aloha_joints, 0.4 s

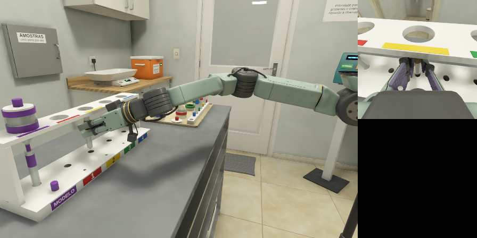R joints -13 100 -100 67 -142 54 -101, 879 549 106, 83 38 -40, 42 -91 0, 16. Torso joints 619. Base. Camera 301 870 343, 56 -77 -32, -81 -59 2
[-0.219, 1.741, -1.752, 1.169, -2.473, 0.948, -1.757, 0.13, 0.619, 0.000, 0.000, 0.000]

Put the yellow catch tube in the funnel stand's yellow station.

[-0.218, 1.729, -1.756, 1.166, -2.472, 0.941, -1.753, 0.08, 0.619, 0.000, 0.000, 0.000]
